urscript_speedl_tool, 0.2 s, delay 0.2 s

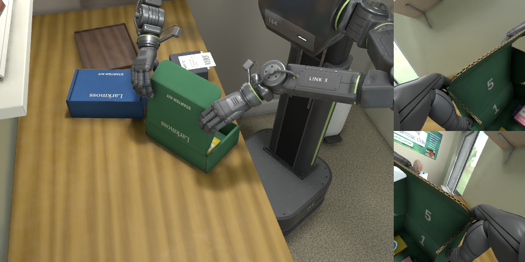R -107 779 864, 23 90 -37, -38 -27 -89, 45, tips 11 10 104, 18 68 105, 3 68 105, -11 68 102, -23 70 92. L 48 777 743, -40 91 14, 78 26 57, 45, tips 11 -10 104, 18 -68 106, 4 -68 105, -10 -69 102, -23 -70 92. Base. Camera 958, 1 74 67, 100 -1 0

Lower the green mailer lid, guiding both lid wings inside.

speedl(in_tool([0.009, -0.084, 0.019, -0.39, -0.14, 0.11]), a=5) # right
rq_move(170) # right
set_thumb([0.002, 0.068, -0.010]) # right
set_index([0.000, -0.045, -0.005]) # right
set_middle([0.000, -0.024, -0.005]) # right
set_ring([0.000, 0.000, 0.000]) # right
set_little([0.000, 0.000, 0.000]) # right
speedl(in_tool([0.007, 0.044, 0.023, 0.31, -0.07, 0.18]), a=5) # left
rq_move(173) # left
set_thumb([0.001, -0.072, -0.013]) # left
set_index([0.000, 0.041, -0.005]) # left
set_middle([0.000, 0.025, -0.005]) # left
set_ring([0.000, 0.000, 0.000]) # left
set_little([0.000, 0.000, 0.000]) # left
set_base([0.000, 0.000, 0.00])
